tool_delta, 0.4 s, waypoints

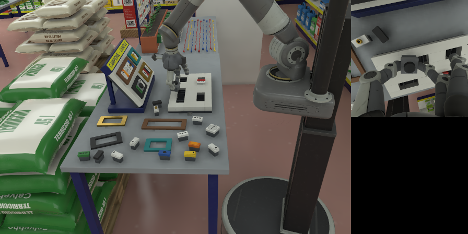R -48 671 1331, 1 99 13, 34 -13 93, 38, tips 0 -32 176, 30 105 172, 0 29 177, -30 105 172. Base. Camera 773, -4 55 84, 100 7 0

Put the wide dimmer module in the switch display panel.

R390513504498506474485t500515496i500493504m500478493r500493504 B500500500
